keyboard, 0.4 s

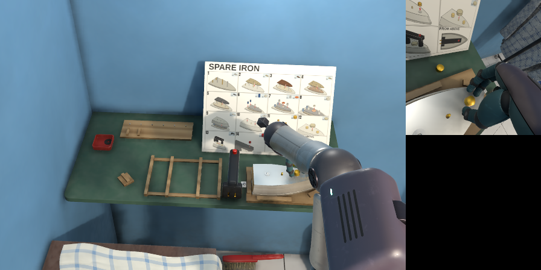R 287 1093 1038, -1 100 -1, 85 1 52, 26, tips 15 26 124, 24 67 125, 6 67 125, -10 40 66, -21 39 59. Base. Camera 2014, 0 67 74, 100 0 0

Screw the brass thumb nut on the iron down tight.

> q30
